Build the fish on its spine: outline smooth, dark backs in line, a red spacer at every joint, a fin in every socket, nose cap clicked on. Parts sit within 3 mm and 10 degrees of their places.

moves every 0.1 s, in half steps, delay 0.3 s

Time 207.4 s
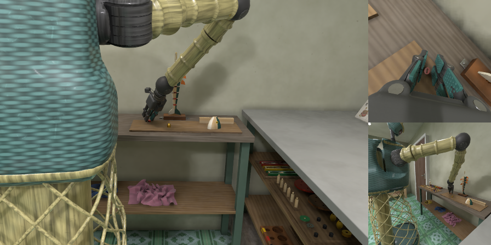C516 R458604644462578550580501560014e547471568

hold
R500478500
R502454502500498500500
R511430505500492500500
R519414506500482500500
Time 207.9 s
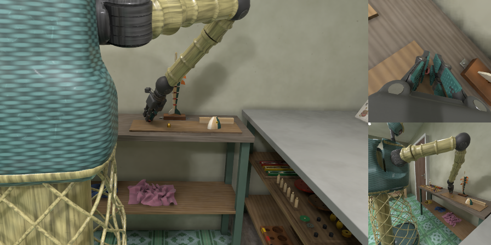C516 R458603643462578550580501560012e547471568

R529404511500476498500
R534402512500472498500
R536400514498472498500
R536400514498472498500
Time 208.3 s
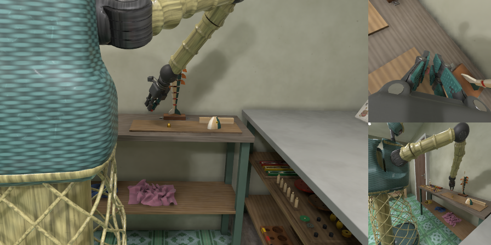C516 R461587645457577547574501567012e546456565

R536402514500472500500e462412472
R536402512500470500500e466424472
R536402514500470498500e473436473
R536402514498470498500e479446474
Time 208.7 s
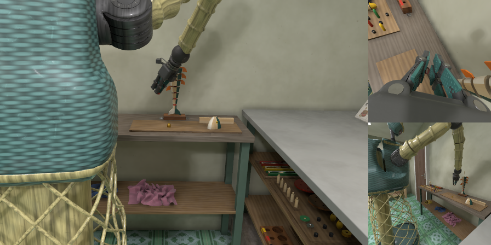C516 R470565648449578537559501581012e538432559

R536402512498472500500e483456474
R536400512500472500500
R536402512500470500500
R536402516500470500500
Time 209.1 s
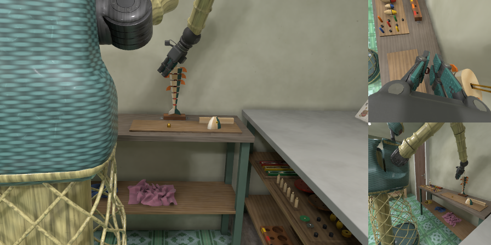C516 R478543650442578525540501592012e533418552

R531412526498470500500
R527422541498468500500e479506525
R515450557500470500500
R502476566500474500500
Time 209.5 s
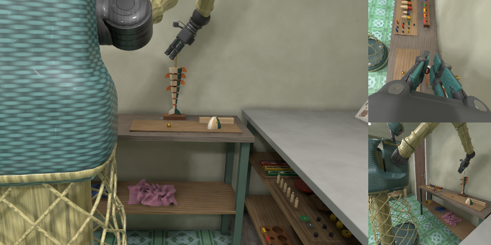C516 R486522653438577512519501598012e532412547

R497494557500482500500
R496500537500490500500
R498500514
R498498502
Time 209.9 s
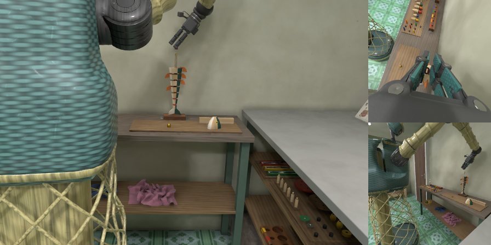C516 R489512664437578499500501600012e526416556

hold
R496500500
hold
R500500500
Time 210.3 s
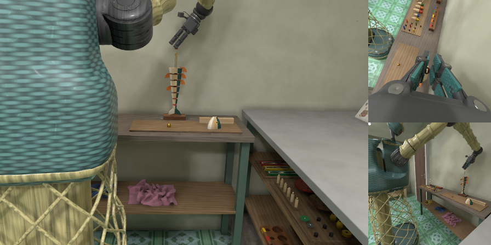C516 R489512669437577496496501600012e524420561

R502506498
R500520498
R500526500
R498524500
